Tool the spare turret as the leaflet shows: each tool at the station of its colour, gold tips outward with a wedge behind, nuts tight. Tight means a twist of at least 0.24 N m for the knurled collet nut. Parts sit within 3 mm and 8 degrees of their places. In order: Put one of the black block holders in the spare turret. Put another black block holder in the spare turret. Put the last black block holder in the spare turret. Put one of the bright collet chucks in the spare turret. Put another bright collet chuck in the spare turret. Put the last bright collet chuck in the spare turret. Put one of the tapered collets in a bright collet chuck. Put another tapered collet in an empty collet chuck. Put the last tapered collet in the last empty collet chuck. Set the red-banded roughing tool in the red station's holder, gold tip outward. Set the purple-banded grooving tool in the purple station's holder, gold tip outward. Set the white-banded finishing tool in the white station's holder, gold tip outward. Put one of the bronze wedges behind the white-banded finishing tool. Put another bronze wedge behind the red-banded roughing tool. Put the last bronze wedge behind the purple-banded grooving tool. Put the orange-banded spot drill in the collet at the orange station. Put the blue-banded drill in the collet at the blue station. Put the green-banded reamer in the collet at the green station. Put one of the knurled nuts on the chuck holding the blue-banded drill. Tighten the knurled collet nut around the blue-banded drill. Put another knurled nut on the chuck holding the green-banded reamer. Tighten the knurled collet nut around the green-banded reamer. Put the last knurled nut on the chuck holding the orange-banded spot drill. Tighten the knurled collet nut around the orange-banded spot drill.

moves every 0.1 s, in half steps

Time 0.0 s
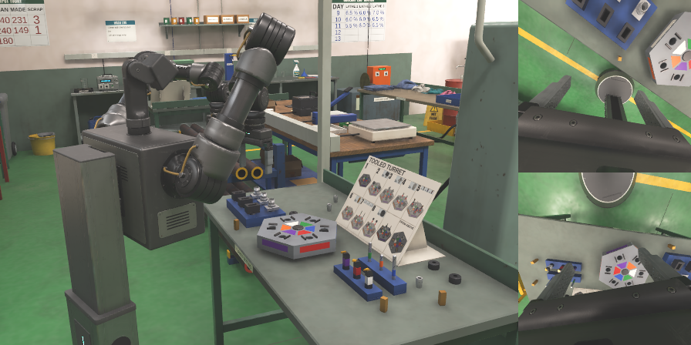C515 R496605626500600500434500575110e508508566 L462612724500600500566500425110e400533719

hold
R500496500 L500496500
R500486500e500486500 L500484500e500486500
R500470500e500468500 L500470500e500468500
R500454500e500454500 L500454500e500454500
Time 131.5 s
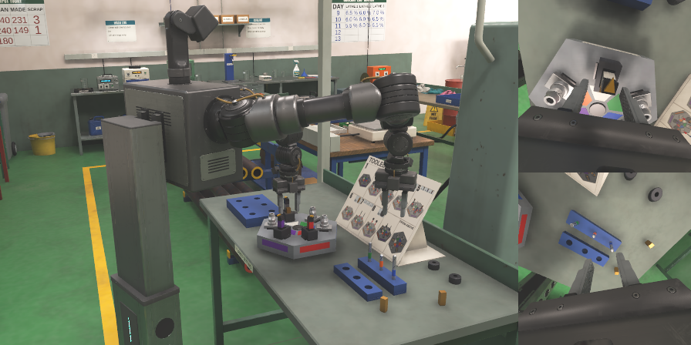C515 R597635599500600500591500459040e580542546 L525666695500600500594500535058e482566725

hold
R505506493500496500500 L498486499
R516518483500490500500 L500464500
R530536465500484500500 L496438505
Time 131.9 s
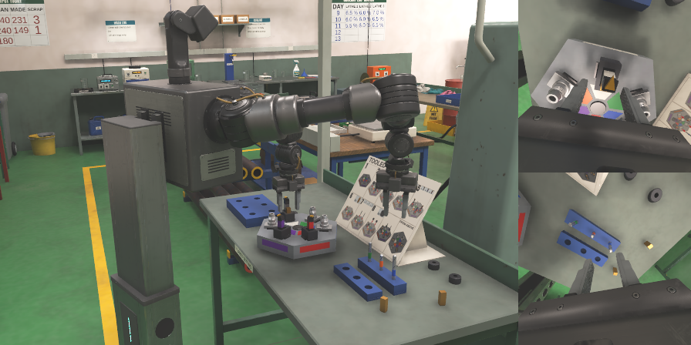C515 R598636598500600500592500461040e580543546 L525663695500600500594500534058e482564725

R544552449500476500500e499540473 L488416512
R553564438500470500500e499548473 L470412528
R557568435501468498500e498554475 L447426551500498500500
R557568435501468498500e497548477 L428450571
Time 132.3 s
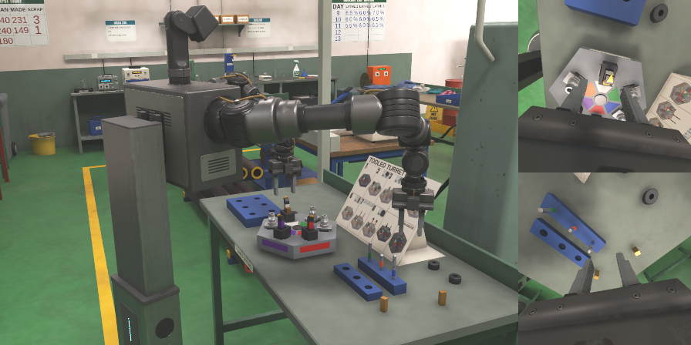C515 R607646589499600500597501476040e580551541 L522649699500600501594500535058e476552733

R557568435501468498500e497550486 L418470582500496500500
R557568435498468499500e501546498 L413482584
R556568437499468497500 L414484582499496502500
R549570447501472498500 L417486581
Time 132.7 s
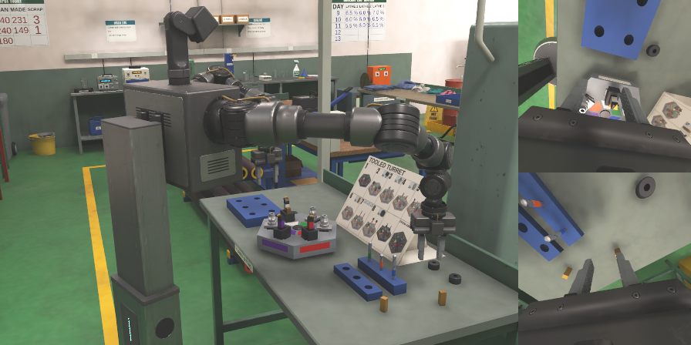C515 R618660576499600499600501497040e580560540 L506644714501600501593499536058e458548747

R538566458501478498500 L416484583499496502500
R524556475500486500500 L414486582e398482549
R510542487e502534512 L413486584500496500500e396480544
R503526499 L413486584
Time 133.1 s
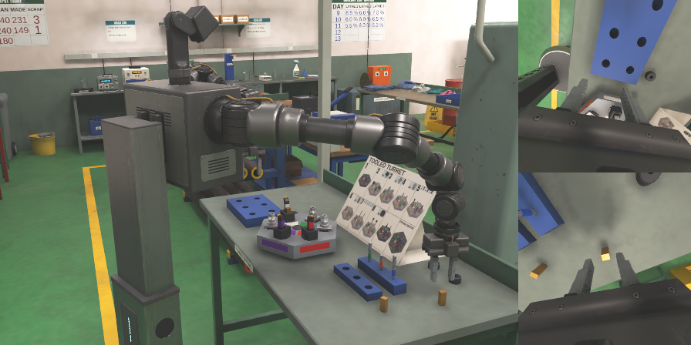C515 R625673569499600500599501511040e581567544 L488640732500600500592500539058e438545757

L413486584
R500502500501500498500 L417484581500498500500
L417484581500496500500
L421486577
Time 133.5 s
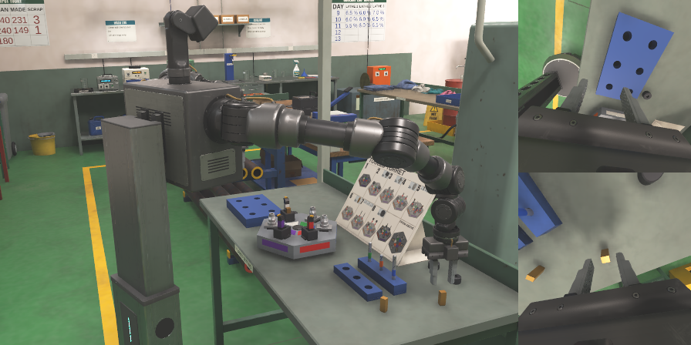C515 R625674569500600500599500511040e581568544 L471637748501600500592499540058e417544762

L431488568
L446492553499498502500
R500500500 L462494536
L480496522
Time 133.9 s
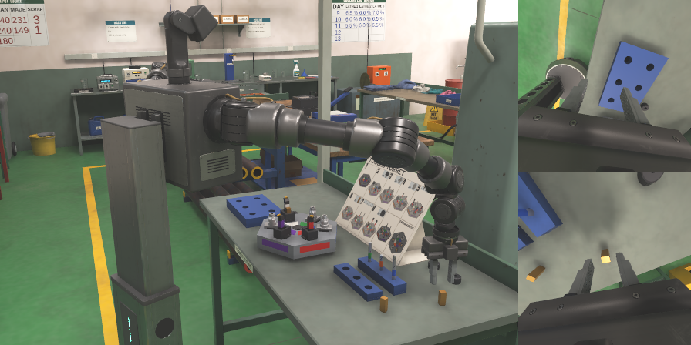C515 R625674569500600500599500511040e581568544 L460636759500600499591500541058e403544763

L492496509502500501500
hold
hold
hold
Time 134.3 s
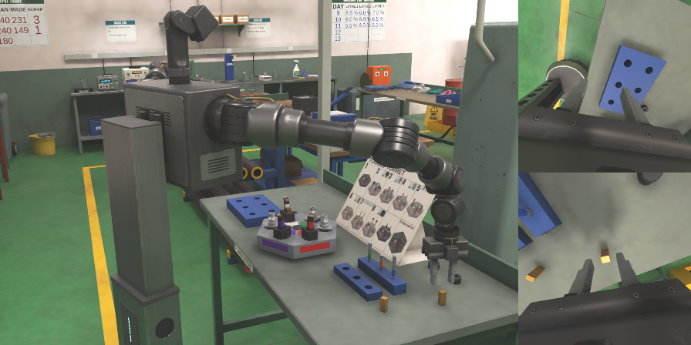C515 R625674569500600500599500511040e581568544 L459635761500600500591500542058e402544763

R499514497
R500528496500498500500
R500534496
R501532498
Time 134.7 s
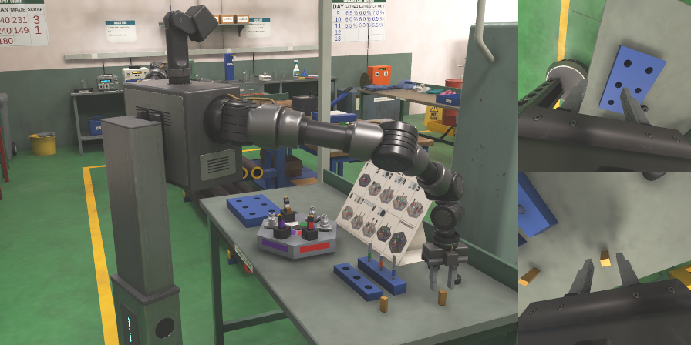C515 R625679568500600500599500512040e581571545 L459635761500600500591500542058e402544763

R500526500
R498520499
R500510500
hold
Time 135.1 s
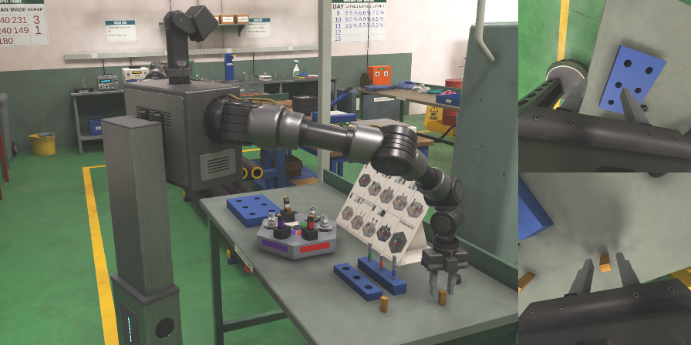C515 R625683568500600500599500512040e581574547 L459635761500600500591500542058e402544763

hold
hold
R500500500500500500460
hold
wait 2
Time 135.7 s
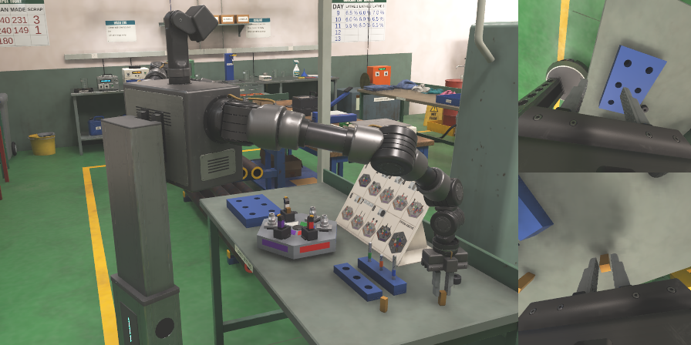C515 R625683568500600500599500512017e581574547 L459635761500600500591500542058e402544763

hold
hold
R500488500
R498466499
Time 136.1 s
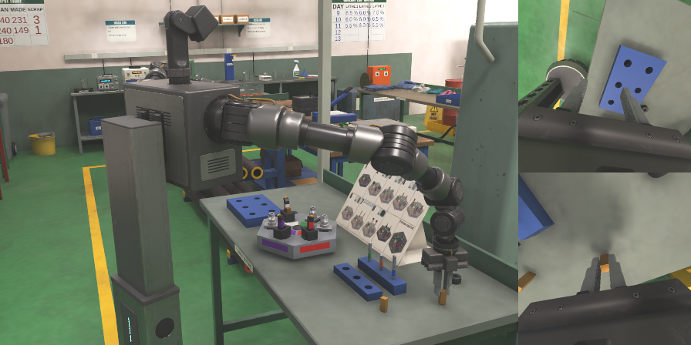C515 R625681568500600500599500512015e581574547 L459635761500600500591500542058e402544763

R496436505
R488408512
R472398529500498500500 L498500499
R453408547500496500500
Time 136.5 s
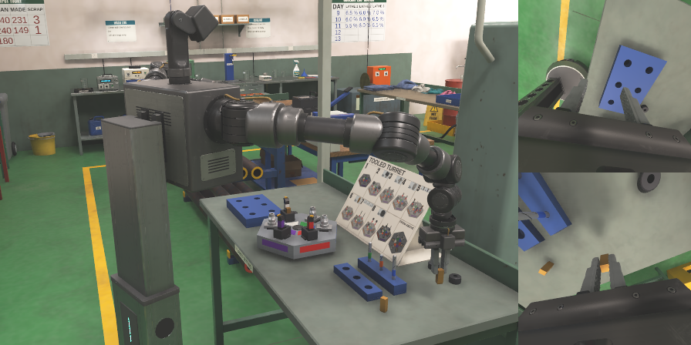C515 R621665571500600500599499513015e580564540 L459635761500600500591500542058e402544763

R439424565499494502500
R430442574499494502500
R425456583499494502500
R421466586499494502500e510480528
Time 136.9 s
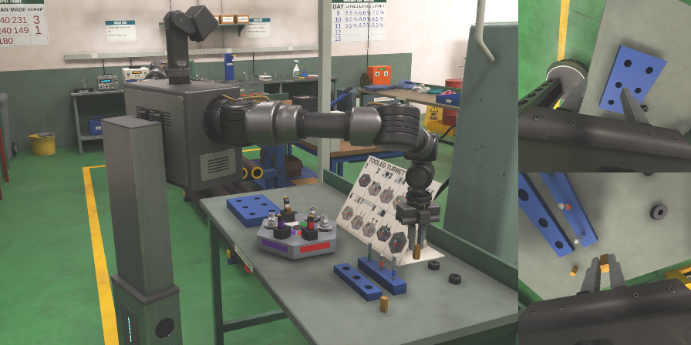C515 R608654586500600500599500516015e580558539 L459635761500600500591500542058e402544763

R418472589500494500500e512480542
R419476587500494500500
R419476587502494501500
R419476587501494503500
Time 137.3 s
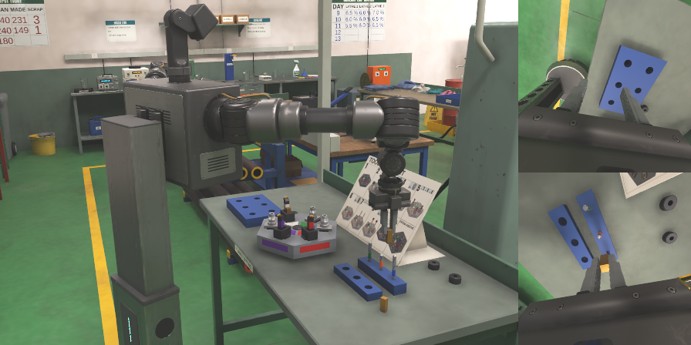C515 R592649603501600500598499520015e582555547 L459635761500600500591500542058e403544763

R419476587499492502500
R419476587499492502500
R419476587500494500500e508480591
R419476587500494500500e503464597
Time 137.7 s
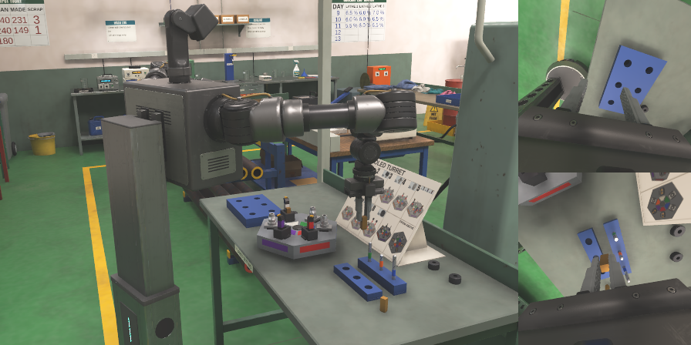C515 R576644620500600500597500525015e585553562 L459635761500600500591500542058e403544763

R419476587500494500500e497460608 Le503498499
R419476585499494502500e492470608
R419476587499494502500e489480606
R419480585500492500500e482488606
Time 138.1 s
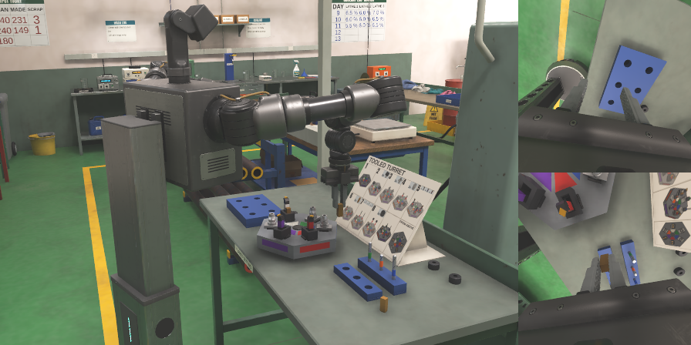C515 R563640635500600499596500528015e583547584 L459635761500600500591500542058e403543763

R419484585502492501500e468476613
R418490589502494501500e460470618
R422508584500494500500e457488614
R427532577500494500500e459520604
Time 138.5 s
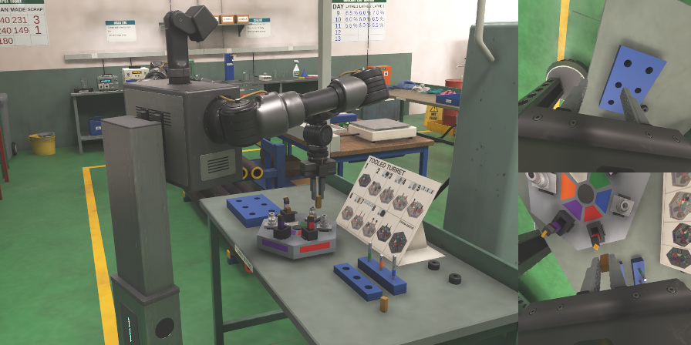C515 R545640653500600499594500533015e577543606 L459635761500600500591500542058e403544763

R443556560
R467570536
R487568514502498501500
R497552503e499554506
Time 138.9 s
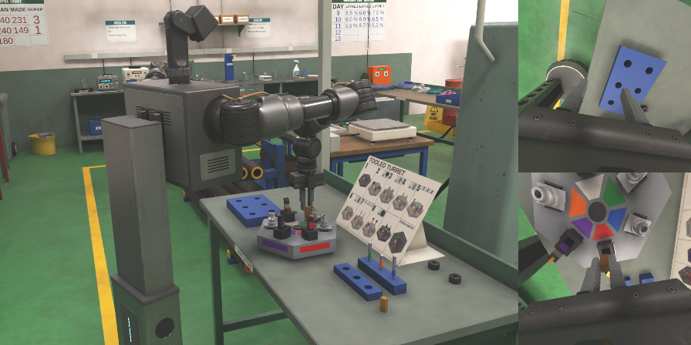C515 R539651660500600499594500535015e572553618 L459635761500600500591500542058e403544763

R500532500
R501514498
hold
hold
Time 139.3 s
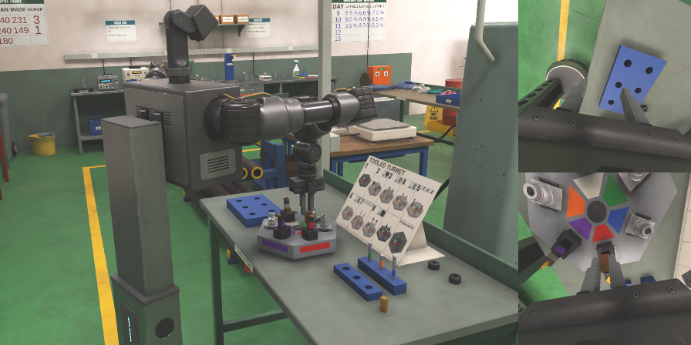C515 R539655660500600500594500535015e572557618 L459635761500600500591500542058e403543763

hold
R502512494
R504526491500502500500
R504538491
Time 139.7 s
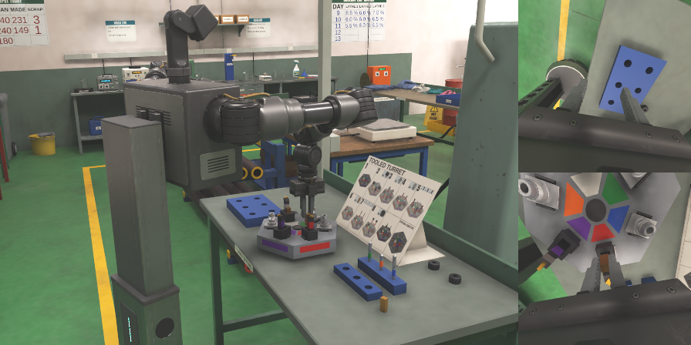C515 R539658659500600500594500535015e572559618 L459635761500600500591500542058e403543763

R502542494
R501538498
R498532499
R498518499
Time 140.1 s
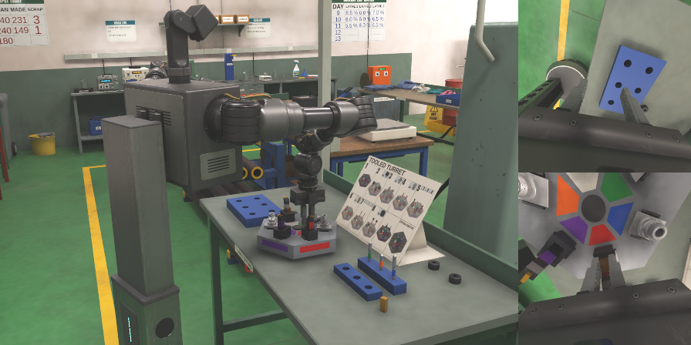C515 R539665659500600499594500535015e572565618 L459635761500600500591500542058e403543763

hold
hold
R500502500500500500525
hold
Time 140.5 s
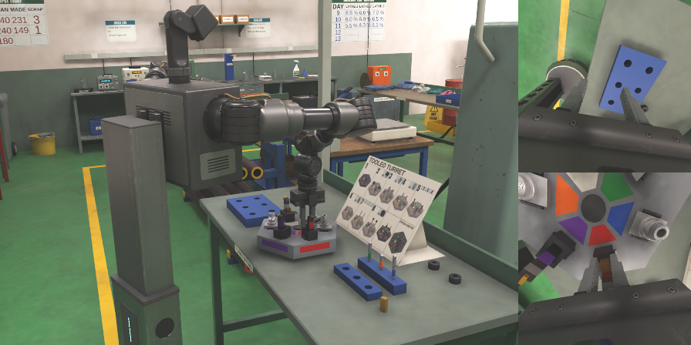C515 R539666659500600500594500535028e572565618 L459635761500600500591500542058e403543763

hold
hold
R500494500
R500476500
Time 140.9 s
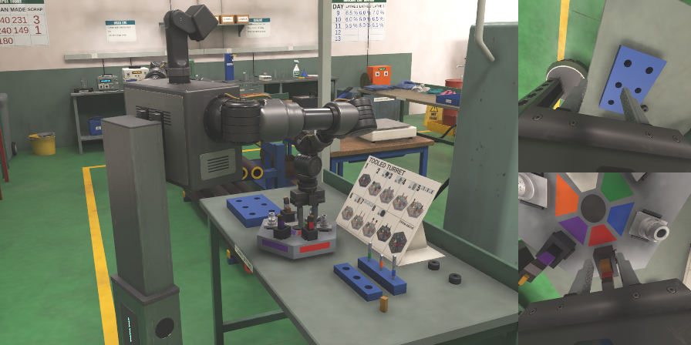C515 R539665659500600500594500535040e572565618 L459635761500600500591500542058e403543763

R501454498
R503430493500502500500
R509416480498506499500
R522428450498516499500
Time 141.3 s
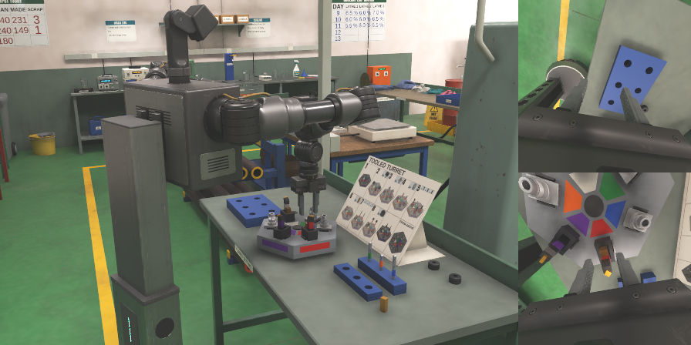C515 R540652657500600499595500532040e574557616 L459635761500600500591500542058e403543763

R534452421500526500500e534458421
R544484399500532500500
R549506393500534500500
R549520393499534502500
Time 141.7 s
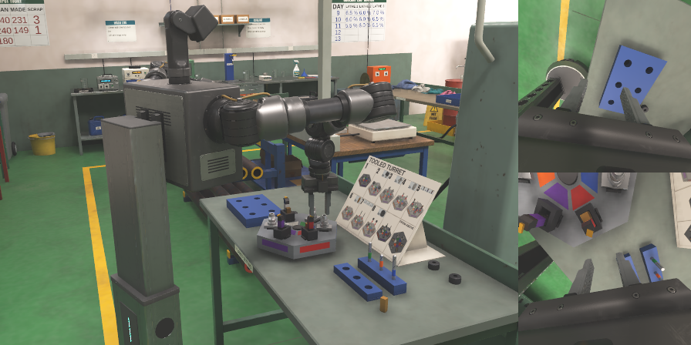C515 R548649640501600500599499515040e581552598 L459635761500600500591500542058e402544763

R546524394499534502500
R545524397500534500500
R546524395500536500500e511514380
R546524395500534500500
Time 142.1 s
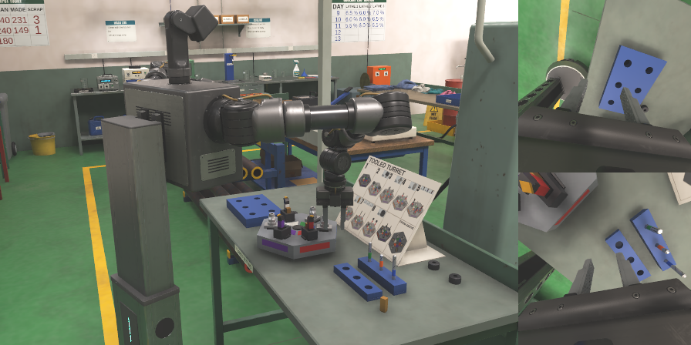C515 R558654618500600500599500488040e585556575 L459635761500600500591500542058e402544763

R546524394500534500500
R546526394500534500500
R548526394498534499500
R548526394498534499500
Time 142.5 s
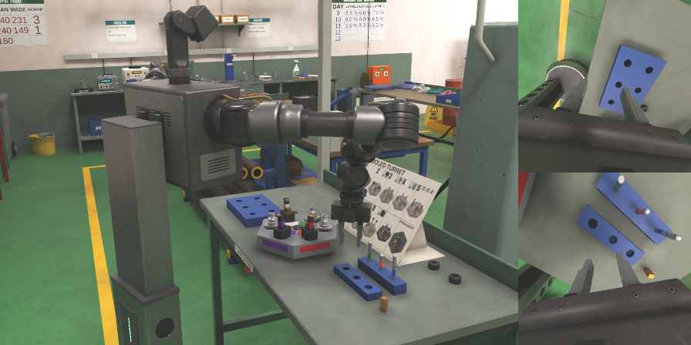C515 R567659597500600500594500466040e583559549 L459635761500600500591500542058e402544763

R547524396498534499500
R547524396501534498500e459506388
R547524396501534498500e455502398
R545526397501534498500e451510407
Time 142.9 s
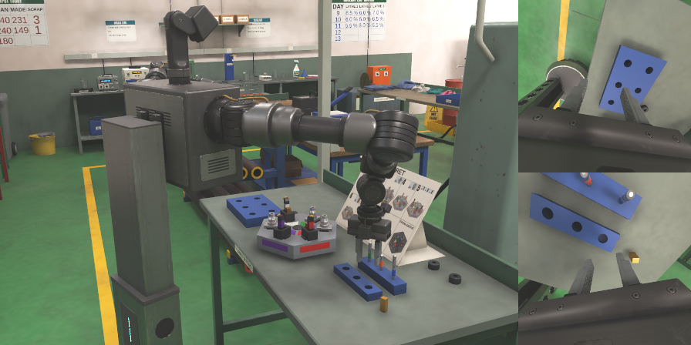C515 R576664577500600500584500445040e575561528 L459635761500600500591500542058e402544763

R543528401500532500500e451518418
R536536417500528500500
R530540437500522500500
R517538466
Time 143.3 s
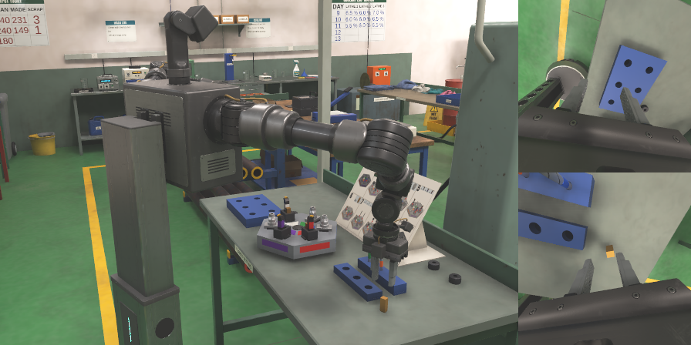C515 R583671562500600500573500431040e568564516 L459635761500600500591500542058e402544763

R506532485498504499500
R501520498
hold
hold
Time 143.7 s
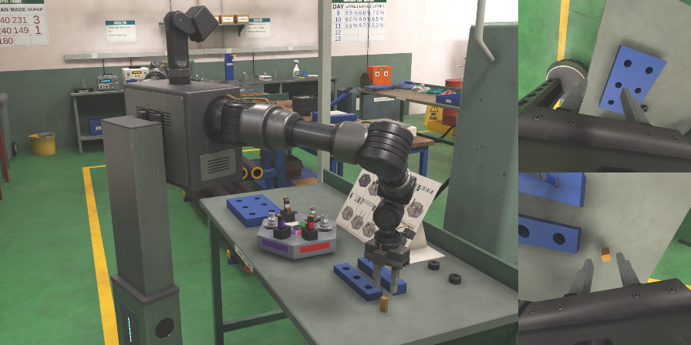C515 R584674561500600500572500431040e568566516 L459635761500600500591500542058e402544763

hold
R501514498
R503528499501502498500
R503536499
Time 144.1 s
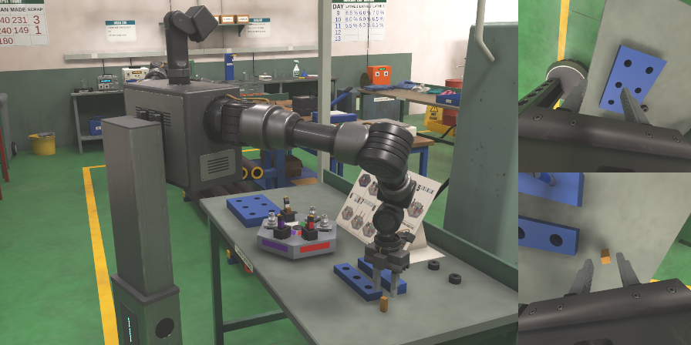C515 R584677561500600500572500431040e569567517 L459635761500600500591500542058e402544763

R501532498
R500526500
R500520500
R500512500502500501500
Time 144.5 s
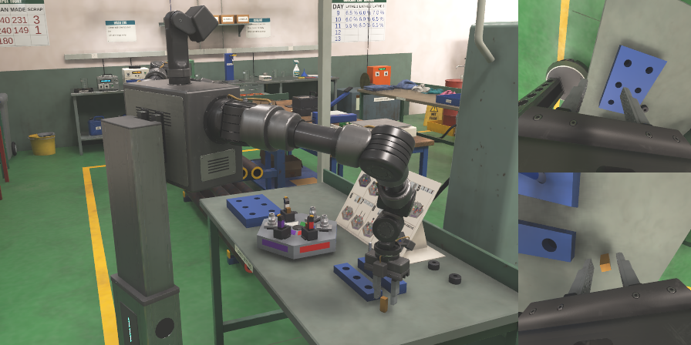C515 R584682561501600500572499430040e570569520 L459635761500600500591500542058e402544763

R498504499
hold
hold
hold
R500500500500500500460
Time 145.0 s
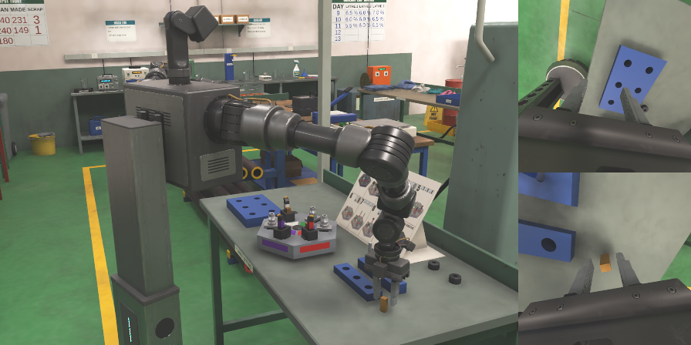C515 R584683561500600500572500430040e570569519 L459635761500600500591500542058e402544763

hold
hold
hold
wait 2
R500496500
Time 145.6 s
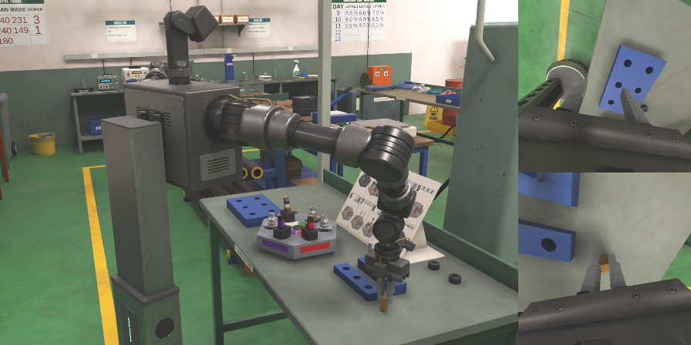C515 R584683561500600500572500430015e570569520 L459635761500600500591500542058e402544763

R499478502
R496454509
R482432527
R468422549
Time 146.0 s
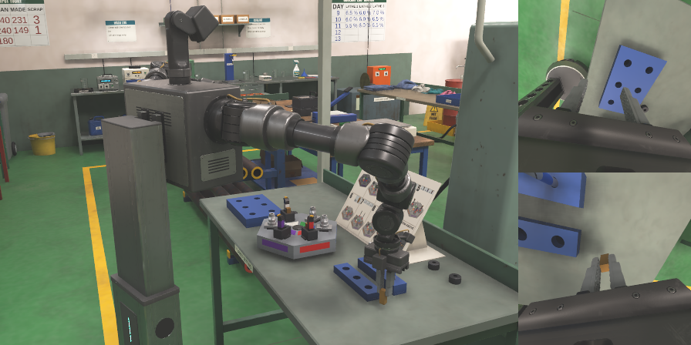C515 R583676562500600501572500430015e568566517 L459635761500600500591500542058e402544763

R456426570500498500500e518478528
R450440585
R444456593499498502500
R441464596499498502500
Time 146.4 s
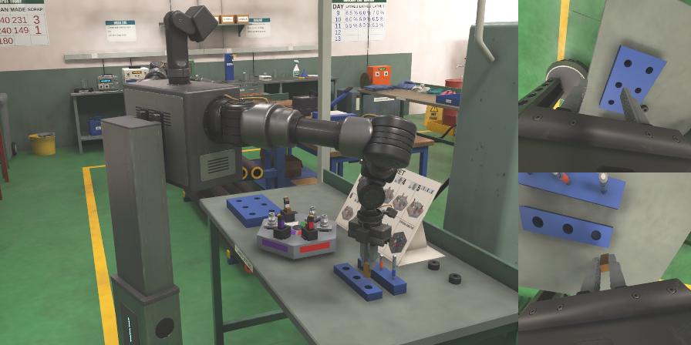C515 R573663578501600501572500431015e573563525 L459635761500600500591500542058e402544763

R440468598
R440468598500498500500
R440470598500498500500e540486624
R440470598500496500500e535482631
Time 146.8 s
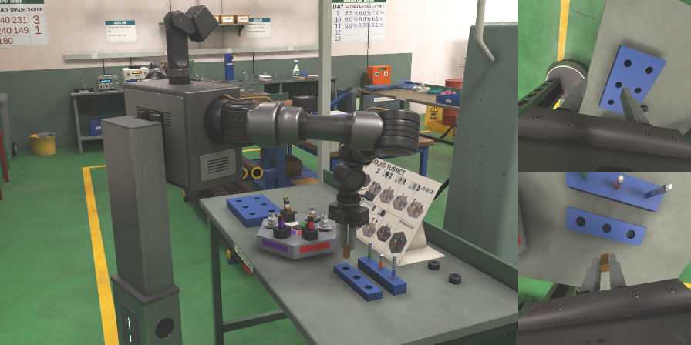C515 R563658594501600500573500432015e582562546 L459635761500600500591500542058e403544763

R440468598e525480637
R439468595499498502500e514482639
R440468598e503478639
R440470598500498500500e493472641
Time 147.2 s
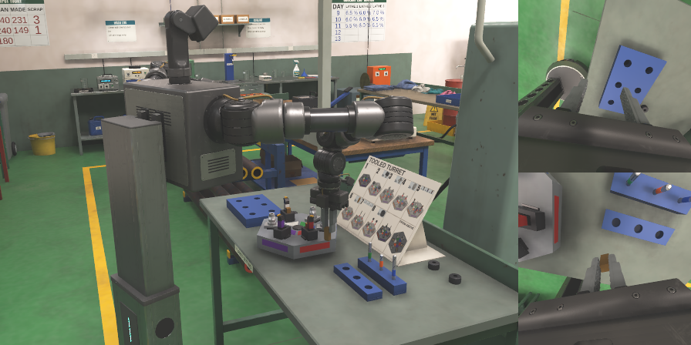C515 R550651615500600500574500433015e585558573 L459635761500600500591500542058e403543763

R440470598e482456641
R438468597500498500500e471454636
R441468596499498502500e465460620
R441470596e458470612
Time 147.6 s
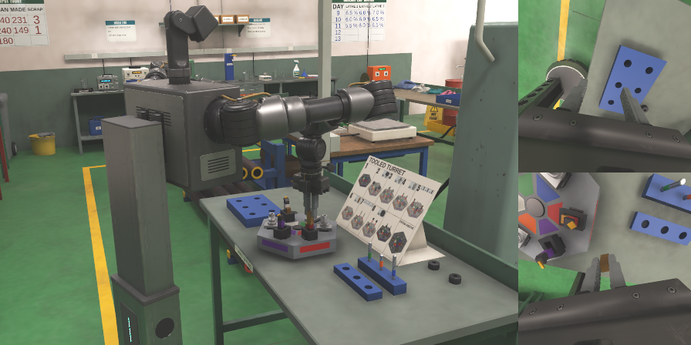C515 R538645635500600500575500434015e580550600 L459635761500600500591500542058e403544763

R441476596502498501500e454478605
R440486598503496499500e448488604
R441506596
R446526590500498500500
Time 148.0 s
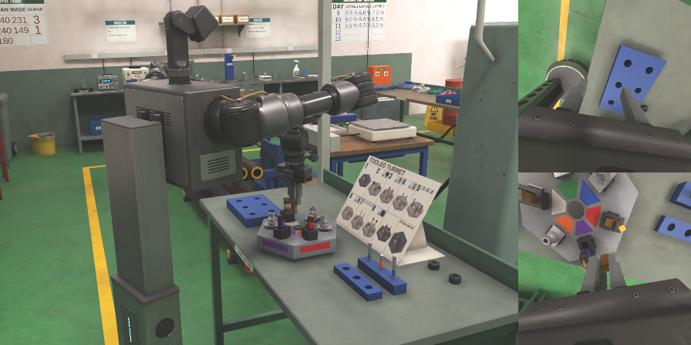C515 R528642651500600500577500436015e570548620 L459635761500600500591500542058e403544763

R460548568
R476558540
R491556516
R499540502
